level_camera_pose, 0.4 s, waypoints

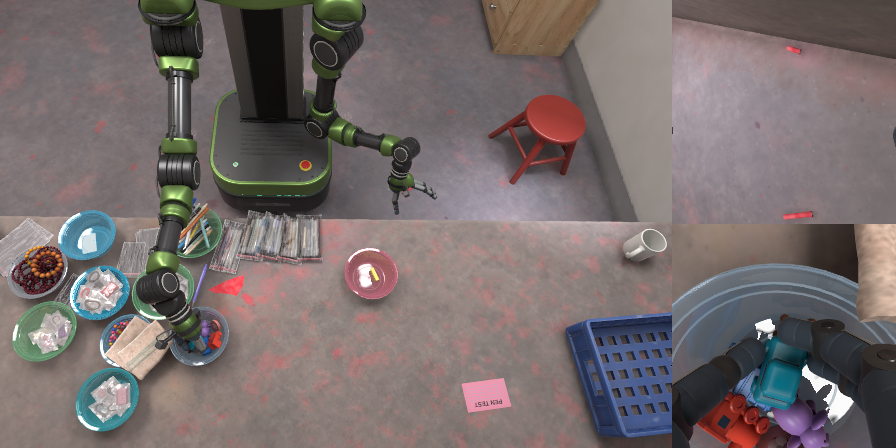R -318 1228 201, -7 96 -28, -83 10 55, 16, tips 0 -20 145, 12 5 145, -12 21 147. L 381 1373 746, 57 76 -30, -82 53 -23, 126, tips 0 75 145, 12 -74 147, -12 -74 147. Camera 1672, 6 90 43, 100 -7 0
R420807300493596472417510555016t500500500i500500500m500500500 L595843436557576470418553477126t500500500i500500500m500500500

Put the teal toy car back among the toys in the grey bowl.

R420807300493596472417510555029t500496500i500518501m500503500
